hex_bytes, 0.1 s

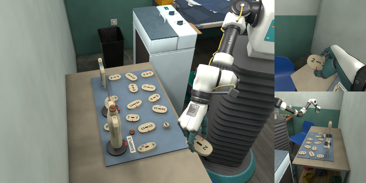R 205 637 436, 24 94 -24, -71 0 -70, 35, tips 14 13 124, 15 80 125, 6 45 62, -10 43 56, -22 42 51. Base. Camera 979, 0 68 73, 100 0 0

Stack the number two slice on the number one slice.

8067FE802800800800CCE8008008008008008008008008008008008008008008007FF7F57F9
